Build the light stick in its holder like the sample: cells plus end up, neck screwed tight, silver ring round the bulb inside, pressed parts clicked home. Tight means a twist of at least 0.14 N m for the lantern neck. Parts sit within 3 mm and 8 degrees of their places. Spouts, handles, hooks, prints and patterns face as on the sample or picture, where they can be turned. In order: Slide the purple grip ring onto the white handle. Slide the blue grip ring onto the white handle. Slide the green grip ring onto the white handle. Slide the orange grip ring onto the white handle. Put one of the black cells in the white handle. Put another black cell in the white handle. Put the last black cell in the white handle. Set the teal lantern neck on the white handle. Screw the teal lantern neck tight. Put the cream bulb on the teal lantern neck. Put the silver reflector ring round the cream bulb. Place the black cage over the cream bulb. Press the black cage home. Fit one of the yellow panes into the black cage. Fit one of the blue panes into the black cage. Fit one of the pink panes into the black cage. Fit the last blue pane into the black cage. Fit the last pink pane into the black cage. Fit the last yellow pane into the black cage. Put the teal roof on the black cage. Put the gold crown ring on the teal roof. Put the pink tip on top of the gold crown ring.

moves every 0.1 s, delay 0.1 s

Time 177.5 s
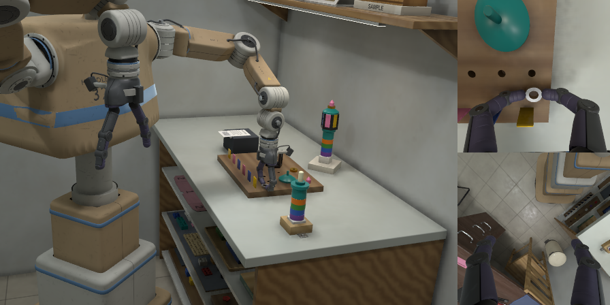C520 R453592487500600500544500590126t500426646i500574647e408518459 L538676642500600500533500405023t500521630i500480631e514568674

Lt500496497i500508496
L499498499t500496498
L499493499t500494499i500507498
L499486500
L498477500t500494498i500507498
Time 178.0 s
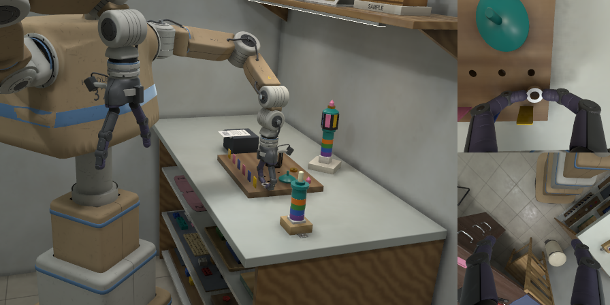C520 R453592487500600500544500590126t500426646i500574647e408518459 L538674642500600500533500406020t500520629i500483629e514568674

L499469497i500509497
L502466488
L504466476
L505469467
L507471461
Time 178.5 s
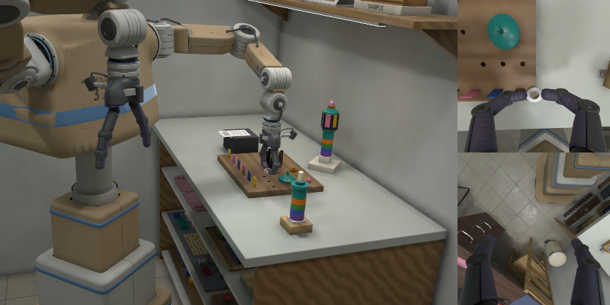C520 R453592487500600500545500590126t500426646i500574647e408518459 L540658635500600500533499405020t500519630i500483630e514561675

L508472458
L508473459
L507473458e511484461
L507473459e508478457
L508473459
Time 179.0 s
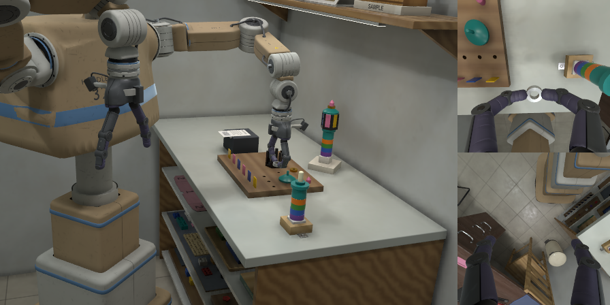C520 R453592487500600500544500590126t500426646i500574647e408518459 L544644612500600500533500405020t500519630i500483630e520553657

L508473458
L507476458e500484454
L507481460e497486452
L507488463
L506495468
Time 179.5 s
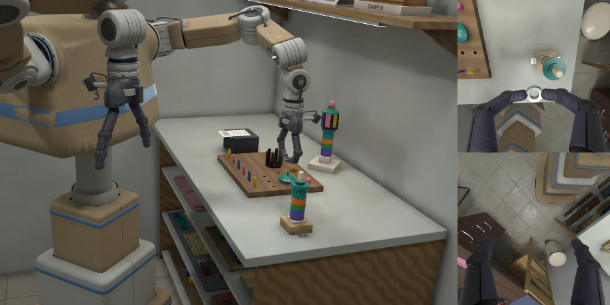C520 R453592487500600500545500590126t500426646i500574647e408518459 L548632589500600500533500405020t500519630i500483630e520544634

L504498477
L502498486
L500499494
hold
hold
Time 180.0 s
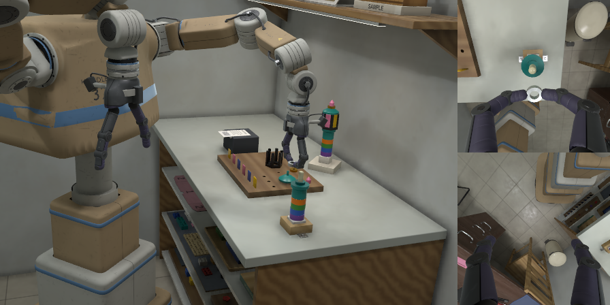C520 R453592487500600500544500590126t500426646i500574647e408518459 L550632580500600500533500406020t500519630i500483630e518545621

hold
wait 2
L498499503
L498499504
L499499503
hold
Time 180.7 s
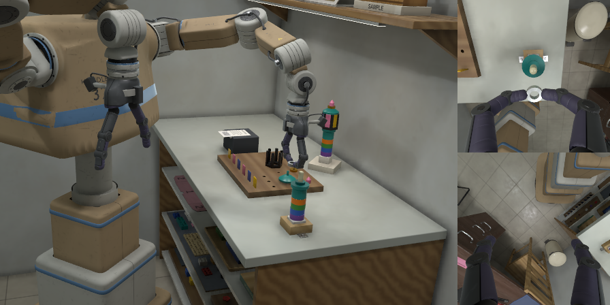C520 R453592487500600500544500590126t500426646i500574647e408518459 L550632580500600500533500405020t500519630i500483630e518545622

hold
hold
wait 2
L504500503499500499500
L510502505498500499500
L513503507497500499500
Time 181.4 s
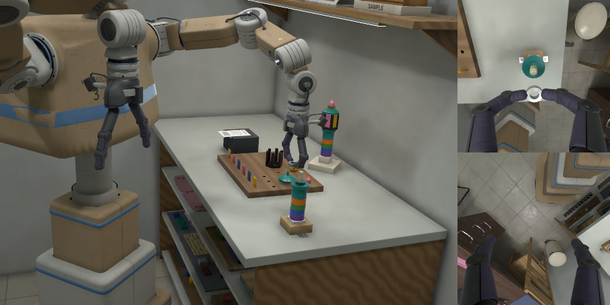C520 R453592487500600500544500590126t500426646i500574647e408518459 L551632581500600499533499405020t500519630i500483630e518545622

L513504507
L508505505498500499500
L503505503
L500505502
L499505501
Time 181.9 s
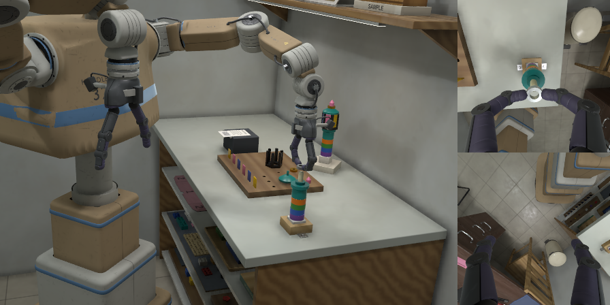C520 R453592487500600500544500590126t500426646i500574647e408518459 L557635583501600496533496406020t500519630i500483630e519547623

L498506501
L498507501
L498511501
L499514501
L499512501
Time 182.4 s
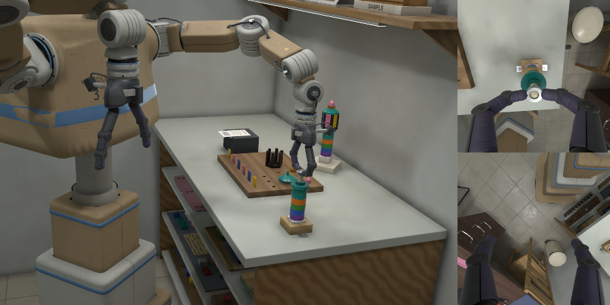C520 R453592487500600500544500590126t500426646i500574647e408518459 L557640583501600496533496406020t500519630i500483630e519550623

L498508501
L498503501
hold
hold
hold
